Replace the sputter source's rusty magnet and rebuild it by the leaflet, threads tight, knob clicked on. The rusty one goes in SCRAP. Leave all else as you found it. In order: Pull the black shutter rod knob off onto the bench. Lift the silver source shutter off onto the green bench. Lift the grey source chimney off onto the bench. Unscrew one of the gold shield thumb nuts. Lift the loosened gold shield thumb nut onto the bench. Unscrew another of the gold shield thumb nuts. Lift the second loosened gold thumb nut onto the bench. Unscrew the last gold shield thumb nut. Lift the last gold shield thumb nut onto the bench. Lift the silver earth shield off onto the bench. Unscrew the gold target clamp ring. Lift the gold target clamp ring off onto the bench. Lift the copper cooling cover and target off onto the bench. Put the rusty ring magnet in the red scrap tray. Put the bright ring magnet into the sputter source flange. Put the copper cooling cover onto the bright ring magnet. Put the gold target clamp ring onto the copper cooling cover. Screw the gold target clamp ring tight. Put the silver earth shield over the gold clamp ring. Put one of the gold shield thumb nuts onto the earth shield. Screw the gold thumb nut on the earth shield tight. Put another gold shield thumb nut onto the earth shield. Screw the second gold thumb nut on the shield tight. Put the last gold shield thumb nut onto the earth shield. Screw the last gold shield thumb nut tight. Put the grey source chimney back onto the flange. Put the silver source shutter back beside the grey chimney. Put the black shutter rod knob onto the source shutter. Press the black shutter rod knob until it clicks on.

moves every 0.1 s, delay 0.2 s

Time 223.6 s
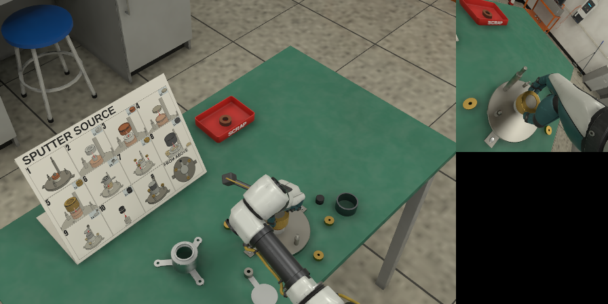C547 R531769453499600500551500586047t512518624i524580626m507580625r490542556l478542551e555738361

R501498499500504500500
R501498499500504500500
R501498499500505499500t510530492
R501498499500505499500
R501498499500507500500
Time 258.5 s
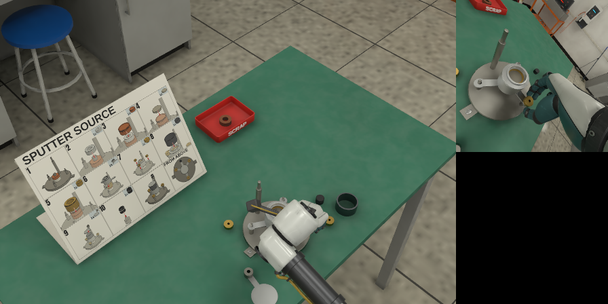C547 R543773441500600500540500592022t515528624i524566626m506566625r490540566l479539560e573746351

Rt500499500m500496500
Rt501506499i499494499m500499500
Rt501514496i499490498m500496497r500500497l500500498
Rt502517495i499489498m500494497l501500497
Rr500500497
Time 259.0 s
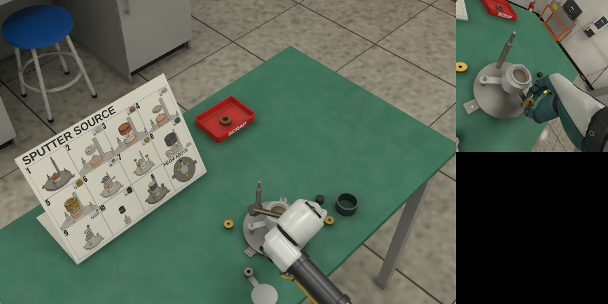C547 R542773441500600500532500595018t515529625i524563626m506563626r490540566l479539560e576746351

Rr500500497l501500497
Ri498490497m500494498r500500497
Rr500500497l500500498
Rt502516495m500493497r500500497l500500498
R499498499500502500500t502517495i498489496l500501498
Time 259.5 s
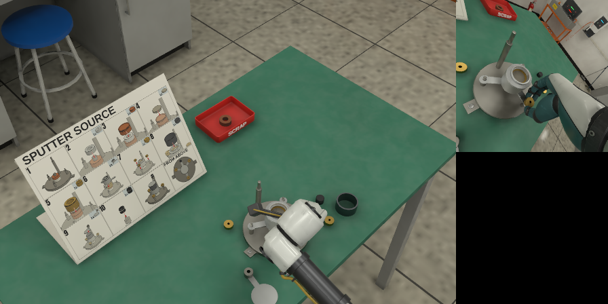C547 R542773441500600500532500595016t515531624i525562626m506563625r490540561l479539555e576746351

R499498499500507500500r500501497l500501498
R499499499500511500500
R499498499500512500500t502518494l500501499
R499498498500512500500t502515496i498492498m500494498r500501499l500501499
R500498498500513500500t503517495i497491497m499493497l500501499
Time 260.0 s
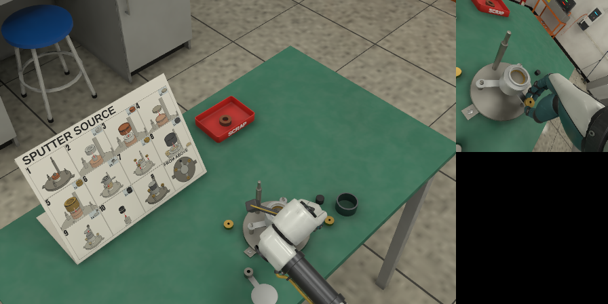C547 R542773441500600500543500590016t514531624i525561625m506563625r490541557l479540552e573746351

R500498498500513500500t504515496r500501499l500501499
R500499498500512500500t505516495m499491497r499501499
R501498498500510500500t506518494i498489496m500490496r499502499
R500498498500497500500t507519494m500489496
hold
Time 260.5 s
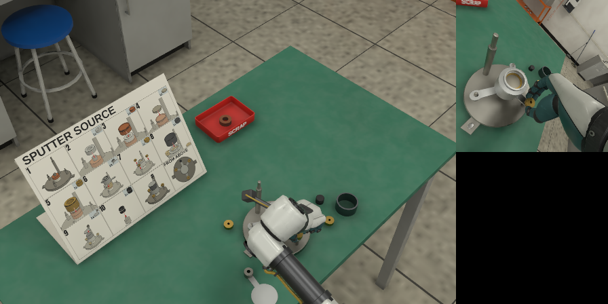C547 R542773441499600500561500579015t512532624i524560625m506564625r490542556l478542551e567745353

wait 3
R500497498t504513497i498493498m500493498
Rt501503499i500498499m500498499
Rt500498500i500501500m500501500
Rt500496500i500503500m500503500
Rt500494500i500508500m500506500r500499501l500500501
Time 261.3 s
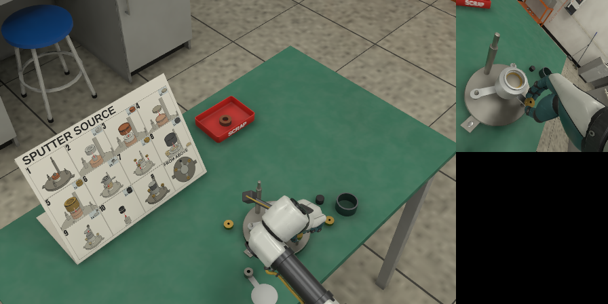C547 R542773441500600500557500582016t513531624i525561626m507565626r490543556l478542551e567745353

Rt501493500i500510499m500508499r500498504l500498504
Ri499508500m500504500r500499503l500499503
Ri499503500r500499506l501498505
R500492500t501499500m500499500l501500503
R500481499i500499500r500500504l500501503
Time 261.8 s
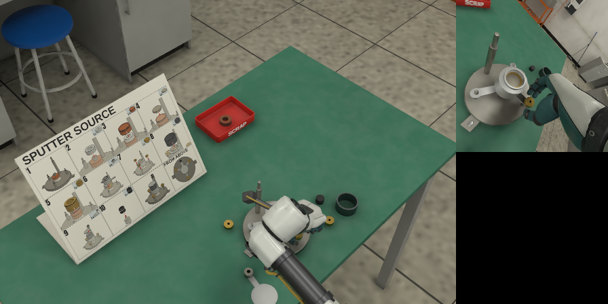C547 R542773441500600500558500582034t514523624i525572625m507573625r490542559l478540554e567745353

R495472501500498500500r500500502l500500502
R486469504500495500500r500500502
R474473508500490500500
R462482512500485500500r500499501l501500501
R454491515500482500500
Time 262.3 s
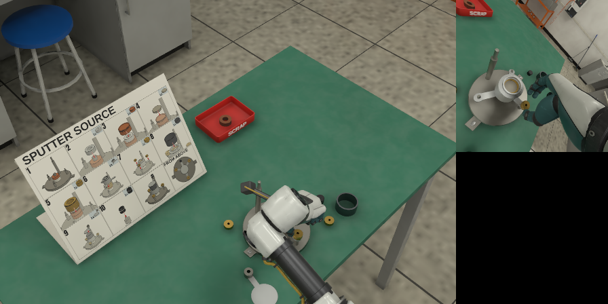C547 R540763442499600500555500584034t515522624i524572625m507572625r490541565l478540558e565743356

R452493516500481499500l501500501
R452493516501480500500
R453494516501480500500
R457502514501482500500
R464514512501485501500
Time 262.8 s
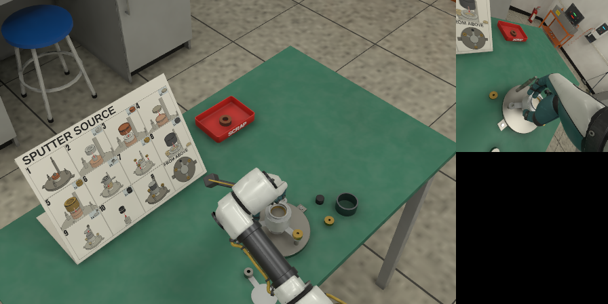C547 R517758450500600500526500596034t515522624i524571625m507572625r490540566l479540559e548736360

R475529508500490501500
R487540504500495501500
R496541500
R500534498
R501520498501500500500
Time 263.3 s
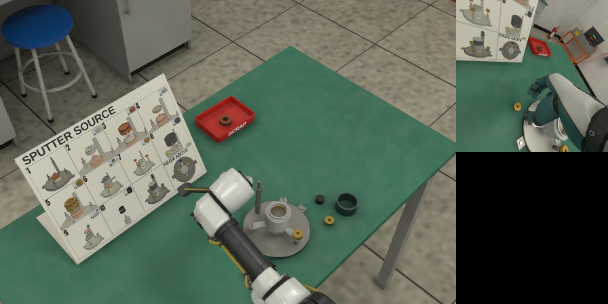C547 R501768456500600499504501600034t515522624i524571625m507572625r490540566l479540559e539731362

R501508498
hold
hold
hold
hold
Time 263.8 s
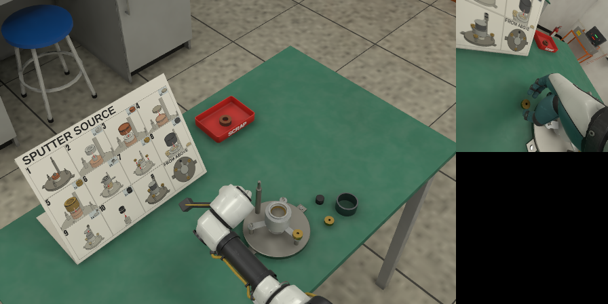C547 R501779456500600500503500600034t515522624i524571625m507572625r490540566l479540559e540732361

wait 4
R501497498
hold
hold
hold
R500504499
R500509499t500505500i500495500m500495500
R500511498
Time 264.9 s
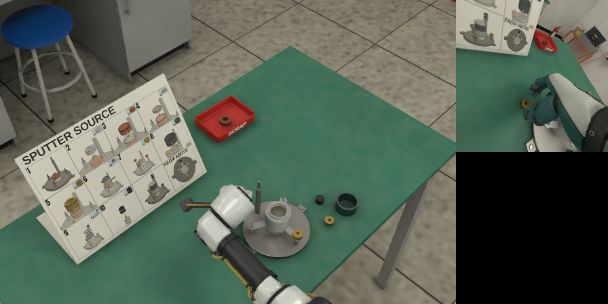C547 R501779456500600500503500600034t515522624i524571625m507572625r490540566l479540559e540732361

R500510498i500495500m500495500
R500506498t500504500i500495500m500495500
Rt500504500i500495500m500495500
Rt500504500i500495500m500495500
Rt500499500i500499500m500499500
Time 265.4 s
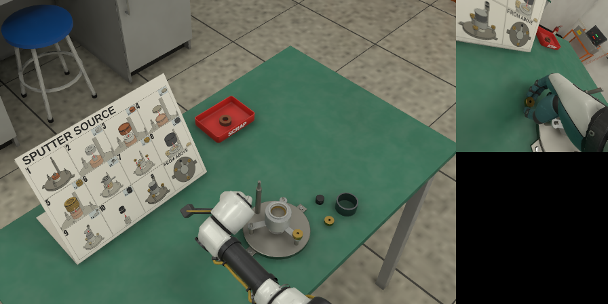C547 R501784456500600500503500600021t515528624i524564625m507565625r490540566l479540559e540732361

Rt500506498i499498499m499497498l500500499
R500498499t501514496i499495498m499495497r500500497l500500497
Rt502518495i498493498m499493497
Ri499493498m500493497r500500497l501500497
Rt501516495i499492497m500492497r500500497
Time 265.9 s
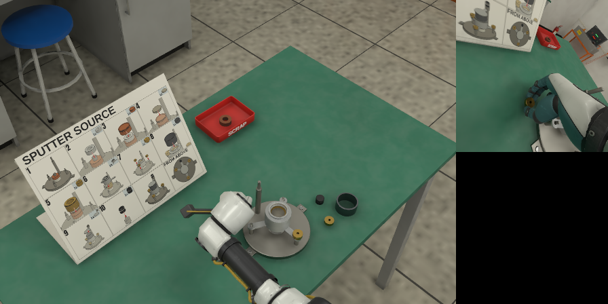C547 R501784456500600500503500600017t515530624i524562625m506563625r490540564l479540557e540733361

Rl501501498
R500496499r500500497l500500498
R500488499l500500498
R500479498500499500500r500501497l500500498
R502474494500496500500
